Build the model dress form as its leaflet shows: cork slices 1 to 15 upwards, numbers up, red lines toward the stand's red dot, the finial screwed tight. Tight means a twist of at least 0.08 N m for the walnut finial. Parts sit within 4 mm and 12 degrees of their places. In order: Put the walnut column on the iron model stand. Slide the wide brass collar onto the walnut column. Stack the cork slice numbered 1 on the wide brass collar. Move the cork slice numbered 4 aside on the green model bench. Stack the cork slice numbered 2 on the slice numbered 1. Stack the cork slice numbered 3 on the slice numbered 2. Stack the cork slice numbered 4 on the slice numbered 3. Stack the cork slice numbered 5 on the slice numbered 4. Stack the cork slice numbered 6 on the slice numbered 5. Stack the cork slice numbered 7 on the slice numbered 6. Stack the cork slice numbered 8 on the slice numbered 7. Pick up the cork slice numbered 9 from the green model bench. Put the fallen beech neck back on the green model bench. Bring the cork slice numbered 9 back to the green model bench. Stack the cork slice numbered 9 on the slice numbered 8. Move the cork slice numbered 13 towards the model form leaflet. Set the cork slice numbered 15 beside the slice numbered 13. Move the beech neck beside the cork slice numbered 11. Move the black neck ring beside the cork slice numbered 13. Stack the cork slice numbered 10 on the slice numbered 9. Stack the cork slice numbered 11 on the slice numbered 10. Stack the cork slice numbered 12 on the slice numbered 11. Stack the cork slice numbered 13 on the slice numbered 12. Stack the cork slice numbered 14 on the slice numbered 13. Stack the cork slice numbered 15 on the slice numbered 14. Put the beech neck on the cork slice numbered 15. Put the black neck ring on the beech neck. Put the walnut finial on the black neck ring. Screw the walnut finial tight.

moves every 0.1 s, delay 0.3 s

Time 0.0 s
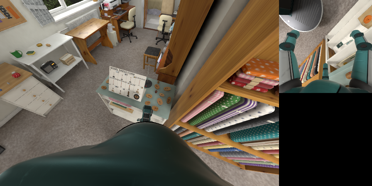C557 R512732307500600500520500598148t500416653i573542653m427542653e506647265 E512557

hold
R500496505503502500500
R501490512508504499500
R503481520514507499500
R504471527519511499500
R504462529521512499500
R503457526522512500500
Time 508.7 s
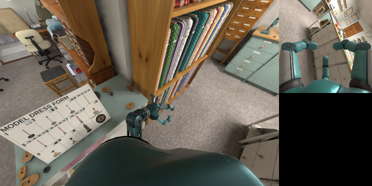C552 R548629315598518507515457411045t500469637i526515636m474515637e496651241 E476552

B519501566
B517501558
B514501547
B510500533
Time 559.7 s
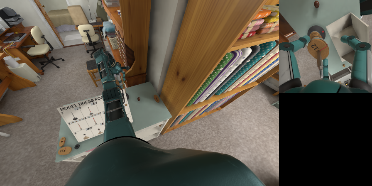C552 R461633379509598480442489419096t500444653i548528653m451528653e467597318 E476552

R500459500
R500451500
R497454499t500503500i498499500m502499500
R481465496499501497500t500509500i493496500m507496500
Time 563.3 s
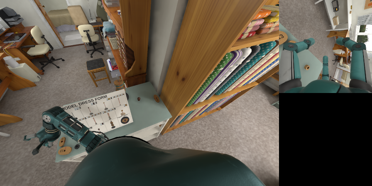C552 R358650281416554491455441567069t500457652i537521652m463521652e451634268 E476552

R519531490496505493500
R511521494497503496500
R506513497498501498500
R502506500
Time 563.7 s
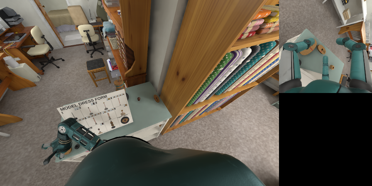C552 R371669272423564492458459581069t500457652i537521652m463521652e464643261 E476552

R500503500500500499500
hold
hold
hold
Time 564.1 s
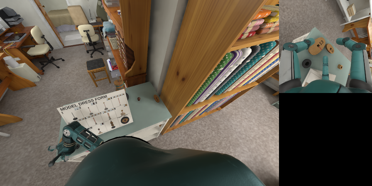C552 R375675271426566493459463583069t500457652i537521652m463521652e467644259 E476552

R496507501
R492515502
R490518502
R490516501
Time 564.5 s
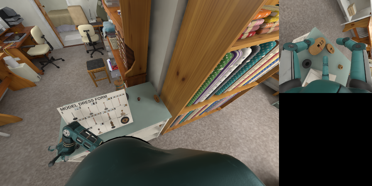C552 R375676271426567493459463583069t500457652i537521652m463521652e467644259 E476552

R493513500
R496510499
R497506500
R498503500
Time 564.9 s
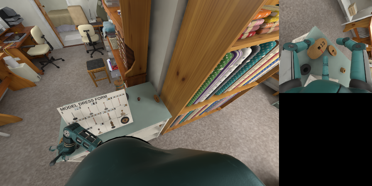C552 R371682271426567493458463583069t500457652i537521652m463521652e464643260 E476552

R499502500
hold
Rt500502500i498499500m502499500
Rt500507500i493496500m507496500
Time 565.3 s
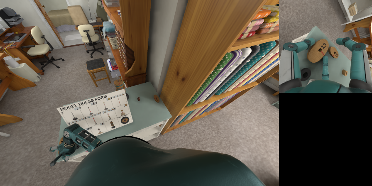C552 R369685271426567493458463583068t500458652i537521652m463521652e463643260 E476552

Rt500508500
Rt500503500i495497499
Rt500503500i495497499m505497499
Rt500504500i495497499m506496499
R500499500t500505499
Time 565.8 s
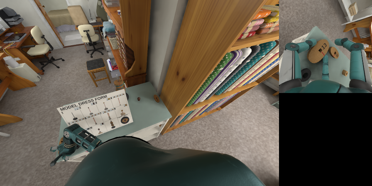C552 R369686271426567493458463583057t500464652i532518652m468519652e463643260 E476552

R500496500t500505499i497498500
R500492500
R500487500
R500483500
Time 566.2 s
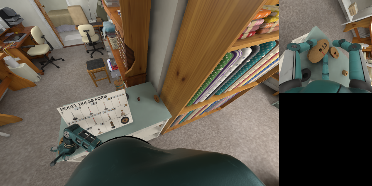C552 R369685271426567493458463583051t500464652i526515651m469518652e463643260 E476552

R500481500
R500483500
R500488500
R499492500
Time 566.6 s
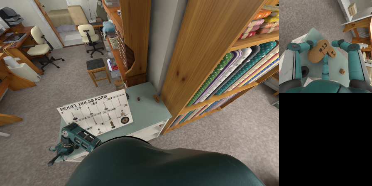C552 R369680271426567493459463583050t500465652i525514651m469518653e463643260 E476552

R500496500
R500498500
hold
hold
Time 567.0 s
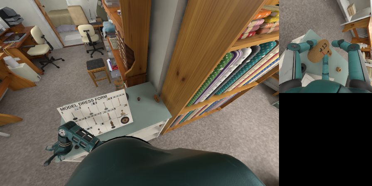C552 R369675271426567493459463583050t500465652i525514651m469518653e462642260 E476552

hold
R493491505502503500500
R485480511504506500500
R477467516505510499500
R473458519506513499500
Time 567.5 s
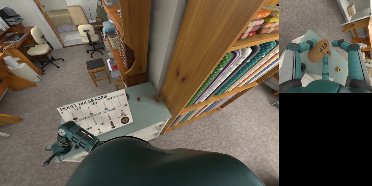C552 R369674271426567493459463583050t500465652i525514651m469518653e462642261 E476552

R473451521506516501500
R477449520505517502500
R482447521504519503500
R487445521503520504500
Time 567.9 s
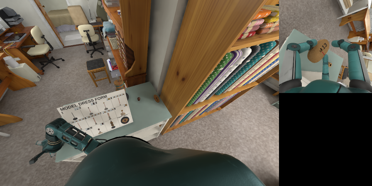C552 R360662278427568508470458585050t500465652i525514651m469518653e454637263 E476552

R494446523502522505500
R502448526500524505500
R511451529499526505500
R519456533498527506500
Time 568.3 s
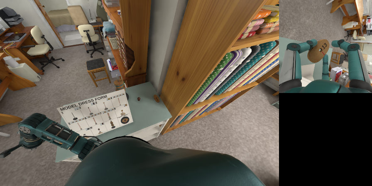C552 R352639287430564532495452587050t500465652i525514651m469518653e443630264 E476552

R526463536497529506500
R532470539496529506500
R537478540496529505500
R540484540496529505500
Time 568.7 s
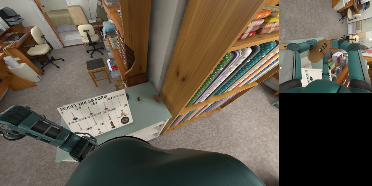C552 R356618301441559555531454583050t500465652i525514651m469518653e437624267 E476552

R542489539495528504500
R544493538495528504500
R545496538496528503500
R546499537496527502500
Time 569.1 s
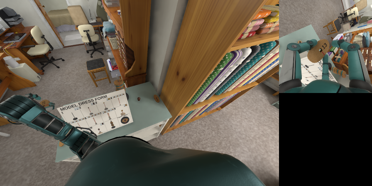C552 R372607318464560572567463564050t500465652i525514651m469518653e437622272 E476552

R547500536496527502500
R547501534497527501500
R548501533497527501500
R549501532497526500500
